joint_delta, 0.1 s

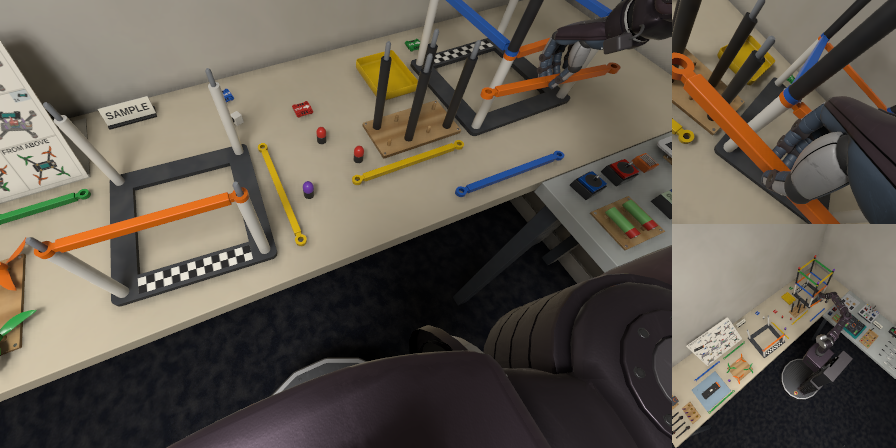R joints 94 89 -96 70 106 -54 -26, 436 -573 946, 0 -1 -100, 100 3 0, 9, tips 14 27 104, 17 50 105, 3 48 105, -11 47 102, -23 46 92. Torso joints 624. Base. Head -23 60. Camera 111 -30 1327, 45 -19 -87, -39 -92 0

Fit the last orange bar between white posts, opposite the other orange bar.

R553505572541426390569491t499513495i500492497m500496499r500498500l500500500 B500500500
